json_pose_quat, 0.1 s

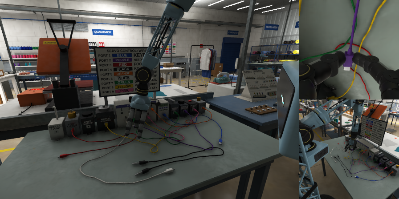R 705 -98 83, 13 10 -99, -52 85 1, 9, tips 0 -17 176, 30 98 175, 0 15 178, -30 98 175. Camera 196 412 451, 61 -73 -30, -77 -64 -1
{"arm": {"position": [0.705, -0.098, 0.083], "rotation": [0.077, -0.270, 0.959, 0.028], "gripper": 0.009, "thumb": [0.000, -0.017, 0.176], "index": [0.030, 0.098, 0.175], "middle": [0.000, 0.015, 0.178], "ring": [-0.030, 0.098, 0.175]}}

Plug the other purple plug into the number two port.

{"arm": {"position": [0.714, -0.101, 0.118], "rotation": [0.079, -0.145, 0.986, 0.036], "gripper": 0.000, "thumb": [0.000, 0.011, 0.161], "index": [0.030, 0.098, 0.176], "middle": [0.000, -0.027, 0.153], "ring": [-0.030, 0.098, 0.176]}}
